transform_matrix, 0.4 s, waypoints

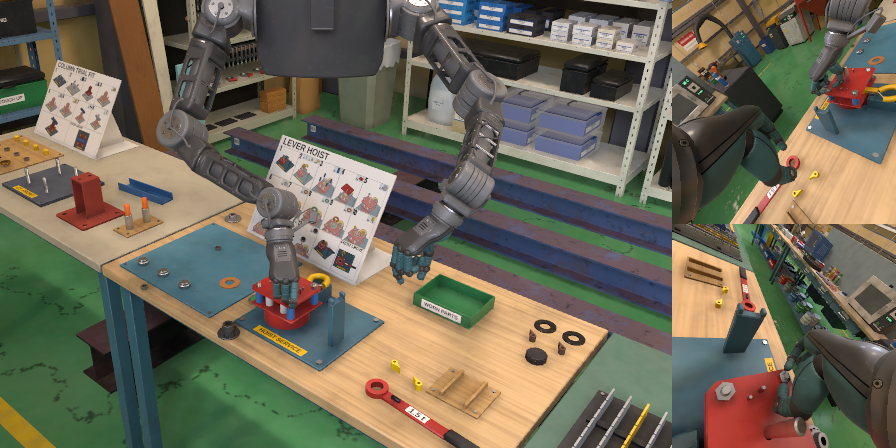R 563 -84 84, 0 1 -100, 100 9 0, 11, tips 16 29 106, 19 67 108, 6 44 66, -11 41 59. L 667 165 215, -1 0 -100, -32 95 1, 17, tips 15 -25 125, 15 -70 125, 6 -43 74, -10 -40 66. Base. Camera 1833 -68 947, -88 6 -46, 6 100 2
right matrix: -0.093 0.996 0.004 0.563 0.996 0.093 0.006 -0.084 0.006 0.005 -1.000 0.084; gripper: 0.011; thumb: 0.016 0.029 0.106; index: 0.019 0.067 0.108; middle: 0.006 0.044 0.066; ring: -0.011 0.041 0.059
left matrix: -0.947 -0.320 -0.008 0.667 -0.320 0.947 0.003 0.165 0.006 0.006 -1.000 0.215; gripper: 0.017; thumb: 0.015 -0.025 0.125; index: 0.015 -0.070 0.125; middle: 0.006 -0.043 0.074; ring: -0.010 -0.040 0.066
base: 0.000 0.000 0.000

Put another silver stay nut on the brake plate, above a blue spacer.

right matrix: -0.093 0.996 0.004 0.562 0.996 0.093 0.007 -0.082 0.006 0.005 -1.000 0.084; middle: 0.006 0.043 0.069; ring: -0.011 0.041 0.062
left index: 0.015 -0.069 0.125; middle: 0.006 -0.044 0.074
